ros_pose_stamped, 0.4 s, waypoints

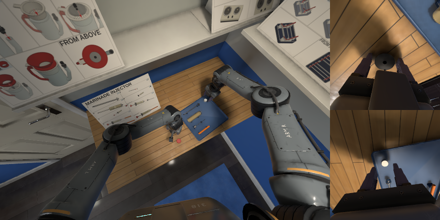R 579 -393 69, 0 0 -100, -90 -44 0, 46. L 378 -93 14, 0 0 -100, -57 -82 0, 71. Base. Head -9 69. Camera 215 -8 874, 36 -5 -93, -15 -99 0
right_pose: {position: {x: 0.5791, y: -0.3930, z: 0.0685}, orientation: {x: -0.848, y: 0.530, z: 0.001, w: 0.001}}
right_gripper: {position: 0.0460}
left_pose: {position: {x: 0.3783, y: -0.0931, z: 0.0141}, orientation: {x: 0.954, y: -0.298, z: -0.001, w: 0.000}}
left_gripper: {position: 0.0711}
base: {forward: 0.0000, left: 0.0000, turn_left: 0.000}
head: {pan: -0.149, tilt: 1.202}

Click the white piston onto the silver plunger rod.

left_pose: {position: {x: 0.3794, y: -0.0937, z: 0.0426}, orientation: {x: 0.951, y: -0.309, z: 0.004, w: 0.006}}
left_gripper: {position: 0.0716}
base: {forward: 0.0000, left: 0.0001, turn_left: 0.000}
head: {pan: -0.148, tilt: 1.201}
